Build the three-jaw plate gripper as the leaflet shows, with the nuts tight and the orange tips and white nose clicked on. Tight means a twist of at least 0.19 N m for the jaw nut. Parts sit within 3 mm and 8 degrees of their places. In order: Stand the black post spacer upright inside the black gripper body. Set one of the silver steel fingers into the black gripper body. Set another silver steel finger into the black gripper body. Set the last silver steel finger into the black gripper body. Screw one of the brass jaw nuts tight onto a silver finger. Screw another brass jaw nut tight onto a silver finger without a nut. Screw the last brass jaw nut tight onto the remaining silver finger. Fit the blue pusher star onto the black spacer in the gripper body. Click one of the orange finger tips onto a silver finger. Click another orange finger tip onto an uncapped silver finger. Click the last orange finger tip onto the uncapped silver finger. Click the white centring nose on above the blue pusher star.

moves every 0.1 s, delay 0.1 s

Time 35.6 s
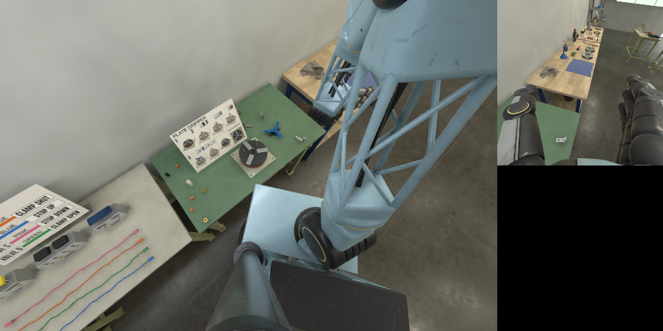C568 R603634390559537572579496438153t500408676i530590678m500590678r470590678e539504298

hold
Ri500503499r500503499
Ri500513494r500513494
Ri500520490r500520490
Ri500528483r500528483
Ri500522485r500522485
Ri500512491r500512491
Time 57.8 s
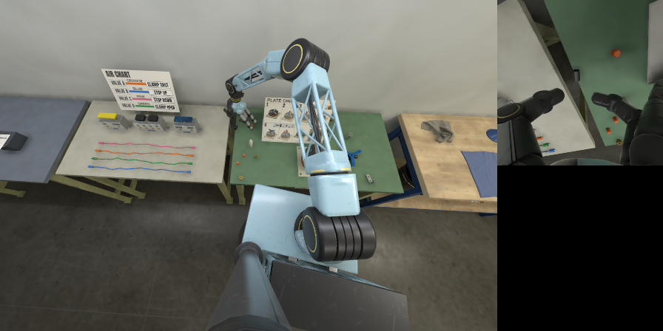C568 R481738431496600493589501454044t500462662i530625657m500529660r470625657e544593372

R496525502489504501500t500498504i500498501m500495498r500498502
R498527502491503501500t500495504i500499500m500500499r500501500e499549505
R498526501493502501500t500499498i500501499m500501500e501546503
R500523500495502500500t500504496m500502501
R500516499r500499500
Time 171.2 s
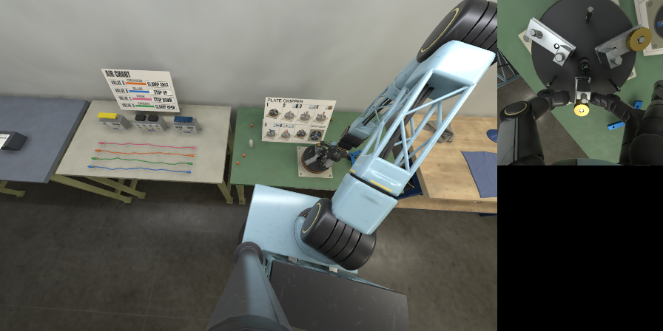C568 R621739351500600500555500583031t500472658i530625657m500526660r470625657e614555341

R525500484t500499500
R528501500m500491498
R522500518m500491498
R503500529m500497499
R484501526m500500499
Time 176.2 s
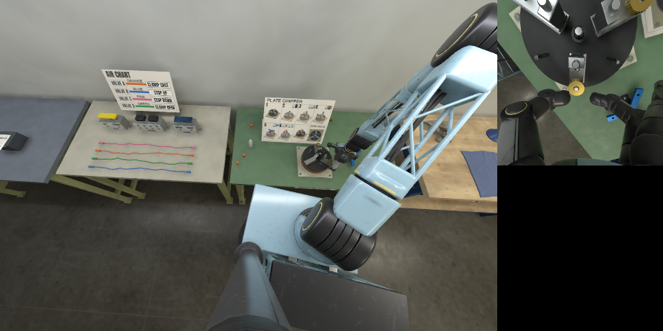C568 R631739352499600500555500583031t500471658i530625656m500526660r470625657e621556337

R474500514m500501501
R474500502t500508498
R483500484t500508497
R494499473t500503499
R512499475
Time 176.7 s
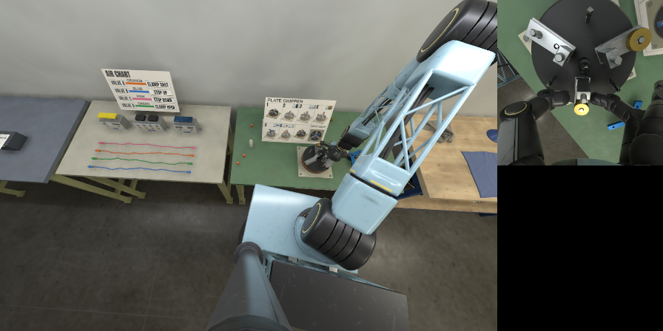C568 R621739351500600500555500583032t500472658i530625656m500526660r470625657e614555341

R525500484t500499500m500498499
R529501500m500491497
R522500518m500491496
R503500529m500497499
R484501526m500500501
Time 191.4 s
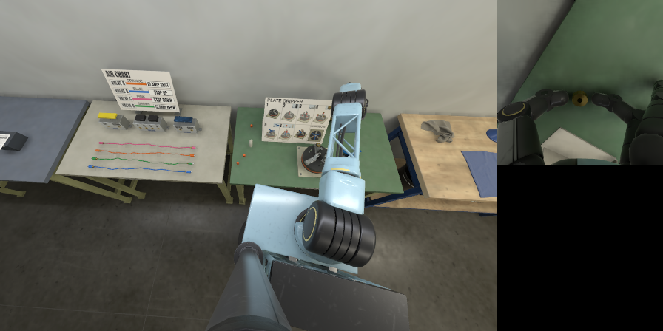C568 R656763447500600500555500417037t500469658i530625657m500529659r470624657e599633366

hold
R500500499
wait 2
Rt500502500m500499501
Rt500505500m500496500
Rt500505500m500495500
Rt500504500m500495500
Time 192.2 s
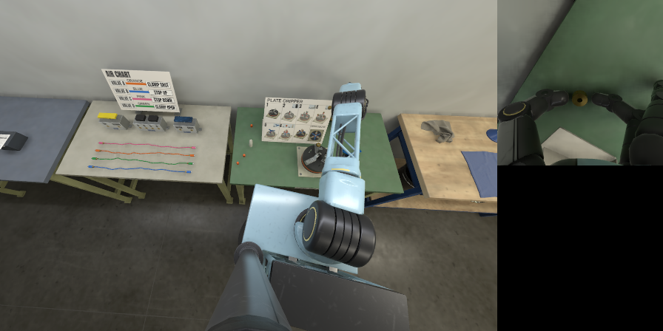C568 R656763447500600500555500417035t500470658i530625657m500528660r470624657e599633366

Rt500503500m500495500
Rm500495500
Rt500503500m500495500
Rt500503500m500495500
Rt500499500m500499500
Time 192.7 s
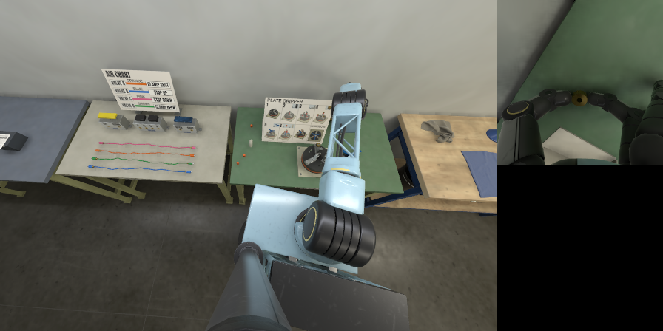C568 R656763447500600500555500417023t500475658i530625657m500521660r470624657e599633366

Rt500501499i500498502m500496498r500499501
Rt500503497i500493506m500493496r500495504
Rt500505497m500491495r500491508
Ri500492506
Rt500506498i500492506m500491497r500492506
R500500500i500492506r500492506
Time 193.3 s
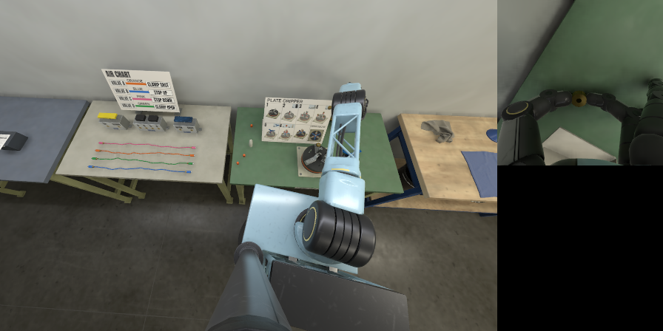C568 R656762447500600500555499417021t500475657i530618662m500519659r470619662e599633366

Ri500492506r500492506
R500501501501501501500i500492505m500491496r500492506
Ri500492505r500492506
Ri500492505
hold
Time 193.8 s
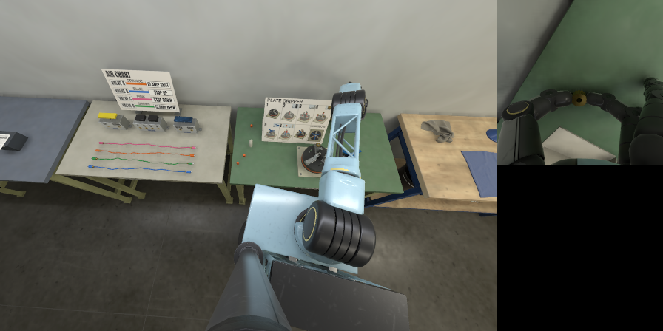C568 R656762447501600499555498416020t500476657i530613666m500519660r470614666e599634366

Ri500492505
R499502501
R499495500
R499485497i500492505
R501476487502499501500i500492505
R503471473501498501500i500492505
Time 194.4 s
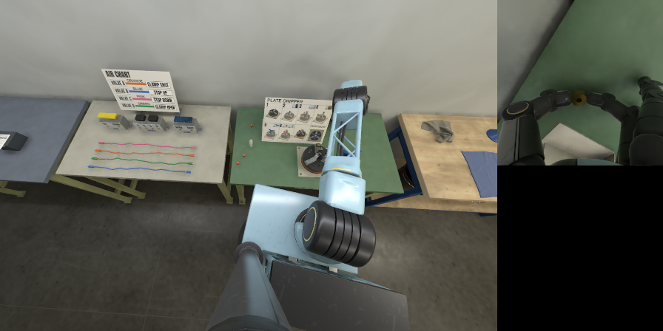C568 R656758445500600499555499416020t500476657i530606671m500519660r470609670e598629366

R503470462500498501500i500491504
R503471457500498500500
R502472454500498500500i500495502
R500473452499497500500
R498474451499497500500
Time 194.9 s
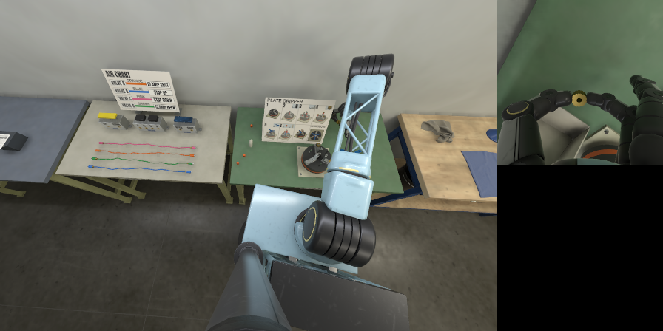C568 R657744425500600502558501419020t500476657i530595676m500519660r470608670e597598366

R494475452499497501500
R490476452499498501500
R487477452499497500500
R482479453499497500500
R478480454499497501500
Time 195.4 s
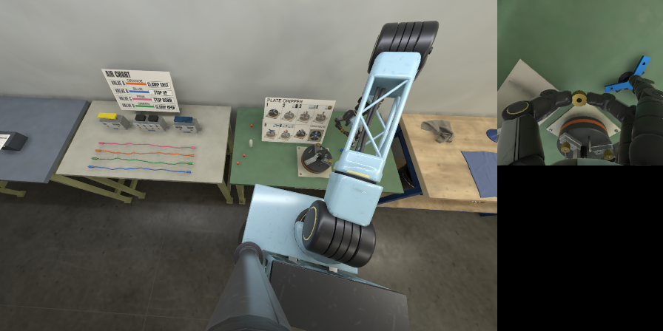C568 R651732400500600502562502422020t500476657i530595676m500519660r470608670e597572358

R474483456499497501500
R471484457499497501500
R467487460499497500500
R463488462499497500500
R460491465499497501500
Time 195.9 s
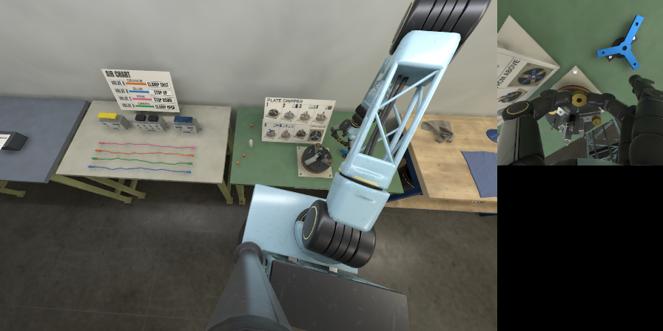C568 R636724378500600502566502425020t500476657i530595676m500519660r470608670e596552348

R458492467499498501500
R456495469499498501500
R453496472499497501500
R452498475
R451501476500497500500
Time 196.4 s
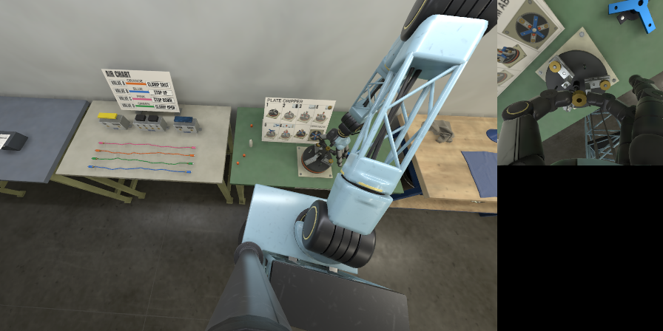C568 R613721362499600502570502429020t500476657i530595676m500519660r470608670e592541341

R455506479
R461514482500498501500
R474521488
R487525495
R497521498
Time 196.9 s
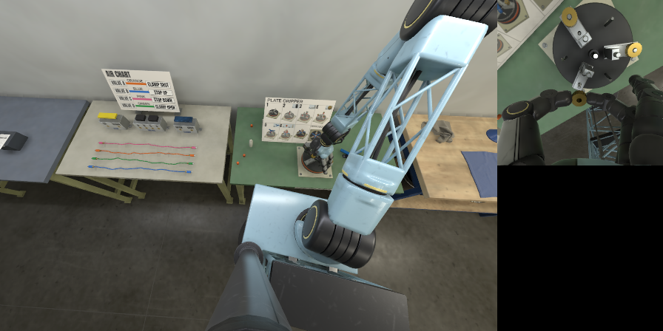C568 R594727354499600502572502431020t500476657i530595676m500519660r470608670e593542342

R499515500
R500508500
hold
hold
R500500500
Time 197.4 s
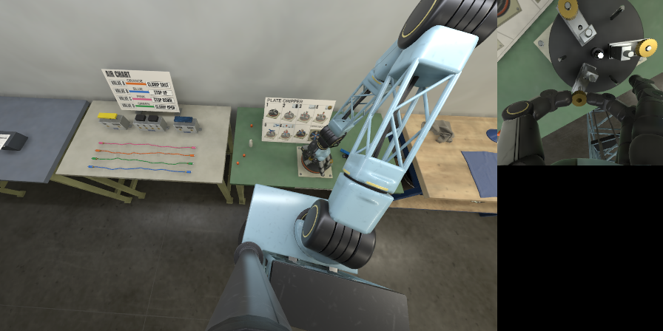C568 R594733354499600502572502431020t500476657i530595676m500519660r470608670e599549345

Rt500505499m500490495
hold
hold
hold
R501500500499500499500
R502501500498500498500
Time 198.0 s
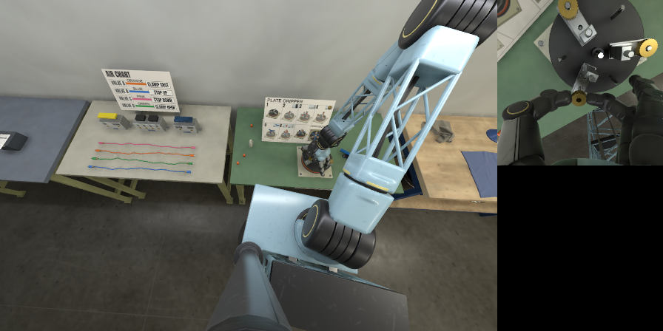C568 R594733354499600502572502431020t500475658i530595676m500519660r470608670e599549345

R500503500
R500504500
R501504499
R501503500
R500503500
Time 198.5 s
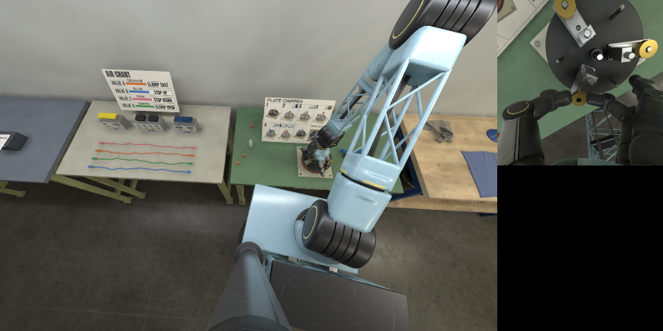C568 R594735354500600500572500431020t500475658i530595676m500519660r470608670e595550347

R499503500
R500504499
R500505499
R500506500
R500506500
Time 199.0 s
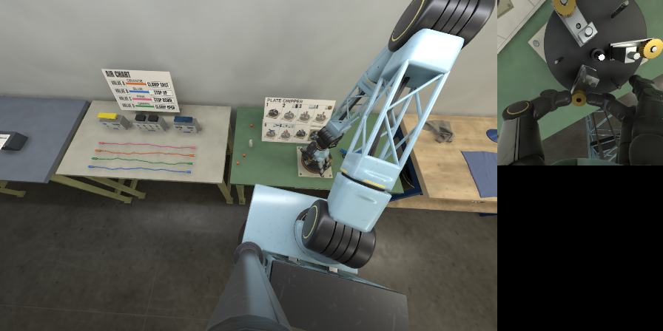C568 R594737353500600500572500431020t500475658i530595676m500519660r470608670e597552348

R500505500
R500505500
R500500500
hold
hold
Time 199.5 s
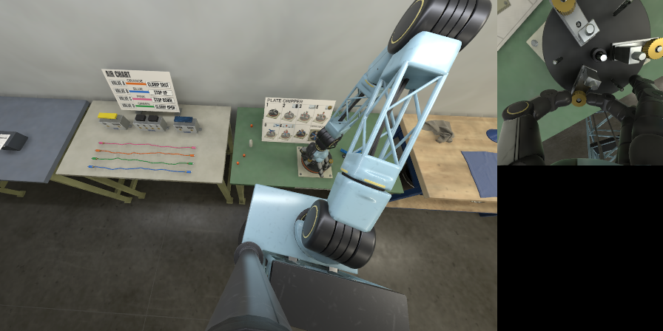C568 R594738353500600500572500431020t500475658i530595676m500518659r470608670e598554349

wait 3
R500500500500501500500
R500500500500508500500
R500500500500515500500
R500500500500519500500
R500500500500518500500t500504498m500493497
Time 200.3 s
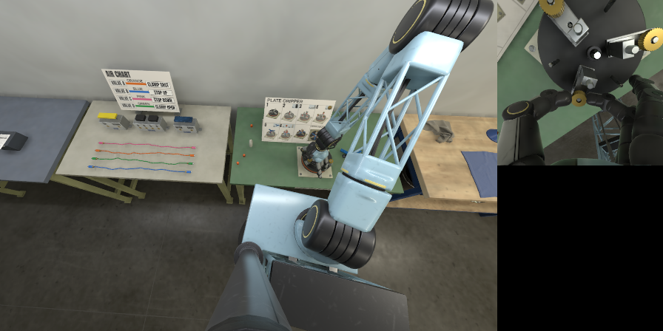C568 R594738353500600500562500421020t500475658i530595676m500518659r470608670e599554348

R500500500500515500500t500501499m500498499
R500500500500511500500t500499500m500500501
R500501500500507500500m500501500
R502501502t500499500
R509501505t500499500m500501499
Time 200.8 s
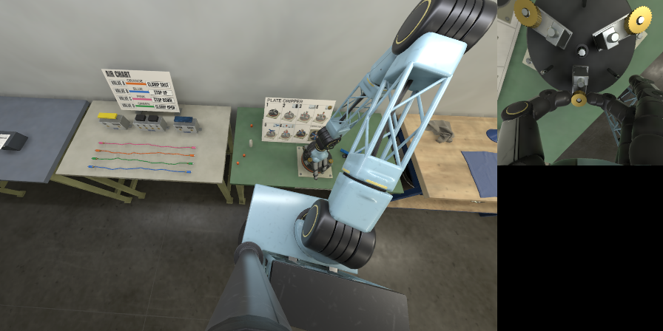C568 R594738353500600500544500410023t500474658i530595676m500520660r470608670e601554348

R514501509t500497500m500503499
R503500514t500496500i500510495m500506500r500505496
R486500514t500497500i500517491r500511492
R475500502t500499500i500517490r500512491
R474500486i500516489r500510492
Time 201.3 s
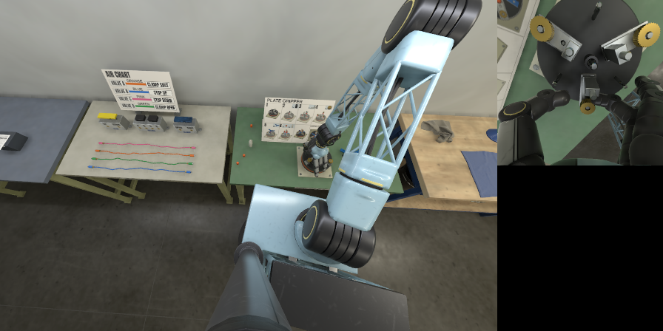C568 R595739359501600500544500410037t500471658i530606670m500531661r470615665e595555350

R485500474500500501500i500513490m500491498r500507494
R505499472i500510493m500490497
R523500483i500506496m500497499r500504496
R530500499i500504497
R525501515t500504499m500501501r500502498
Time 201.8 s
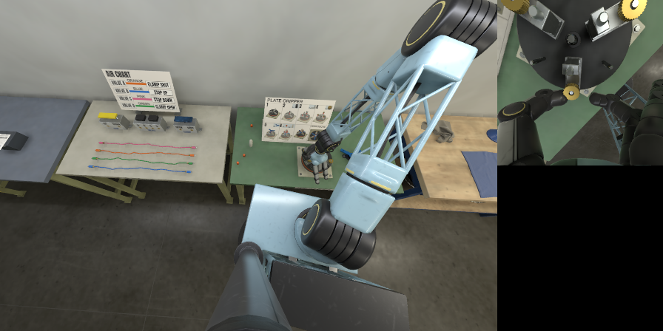C568 R593738350499600500545500411038t500465659i530623658m500525659r470623659e606555346

R513501522t500510497i500501499r500504496
R495500523t500509497r500503497
R480499518t500503499r500504496
R472500503t500500501r500503497
R474500486t500499501
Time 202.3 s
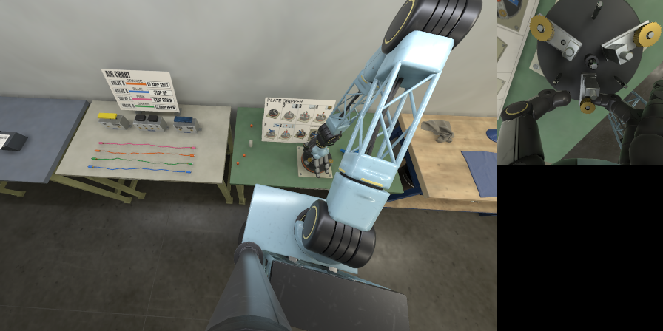C568 R595739359500600500544500410036t500473657i530625657m500532662r470621660e595555350

R485500473m500491497
R505500472t500499500m500490497r500503497
R523500483m500497499
R530500500m500500501
R525500516r500503497
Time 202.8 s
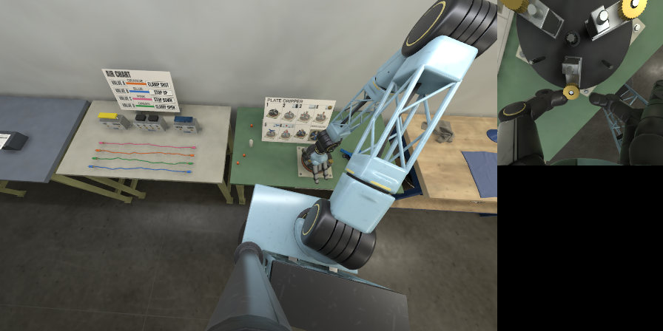C568 R593738350499600500545500411037t500465660i530625657m500525660r470620661e606555346

R514501522t500509497m500501500
R495500522t500509497r500503497
R480500518t500503499r500503497
R472500503r500506494
R474500486t500499501
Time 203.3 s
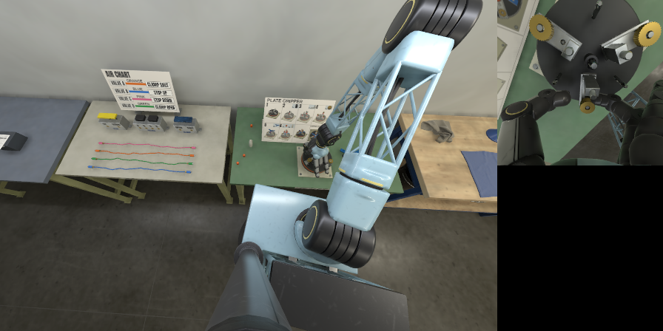C568 R595739359500600500544500410036t500472658i530625657m500532661r470617663e595555350

R485500474t500499500m500491498
R505500473m500491497
R523500484m500497499
R531500499m500500501
R526500515m500501501
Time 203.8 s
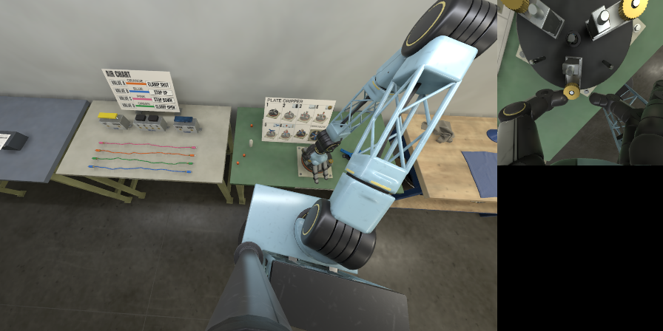C568 R593739350499600500545500411037t500466659i530625657m500525659r470619662e606555346

R514501522t500509497
R495500523t500508498
R480499518t500503500
R472500503
R474500486t500499500
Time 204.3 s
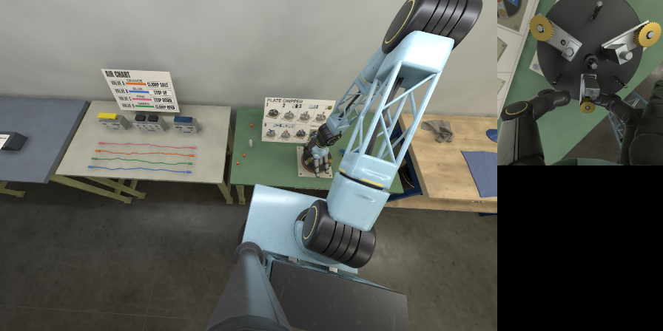C568 R595739359500600500544500410036t500472658i530625657m500532662r470619662e595555350

R485500474m500491498e529502489
R505499472m500491497e538502484
R523500483m500497499e531501486
R530500499m500500499e514499493
R525501515m500501500e490498504
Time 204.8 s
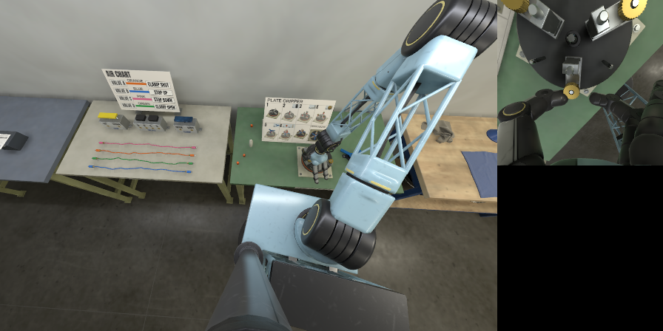C568 R593739350499600500545500411037t500465659i530625657m500526660r470619662e606555346

R514501523t500510497
R495500523t500509497
R480499518t500503499
R472500503
R475500486t500499501
